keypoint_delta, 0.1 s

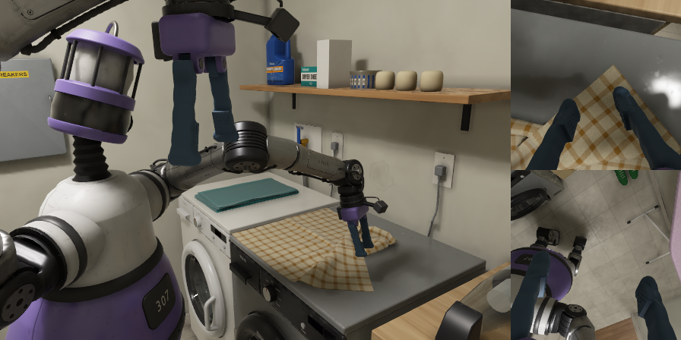R -53 73 392, 0 100 0, -26 0 -97, 100. L 278 478 923, 22 96 -16, -56 -1 -83, 42. Camera 582, -1 26 96, 100 3 0

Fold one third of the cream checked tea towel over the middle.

R500500500 L512522481472507520471507521
